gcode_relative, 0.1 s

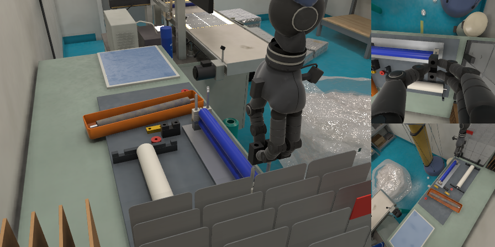R 635 -329 1057, -1 -11 -99, 16 98 -11, 14, tips 0 -18 176, 15 18 177, -15 18 177. Base. Camera 1008 56 1442, -39 -74 -54, -88 47 -2

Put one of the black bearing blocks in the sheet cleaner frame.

G91 G1 X0.6 Y0.1 Z-2.4 A0.0 B0.0 C0.0 S0.5
